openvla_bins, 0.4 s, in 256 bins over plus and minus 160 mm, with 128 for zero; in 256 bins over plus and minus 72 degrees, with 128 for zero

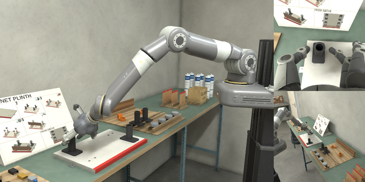R -296 223 1175, -59 59 54, 57 -17 81, 63, tips 0 -44 176, 30 110 168, 0 43 178, -30 111 168. Base. Camera 535, 1 -98 -20

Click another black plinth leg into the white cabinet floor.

129 126 127 128 128 128 132 128 129 127 128 135 122 128 127 128 128 134 123 128 128 128
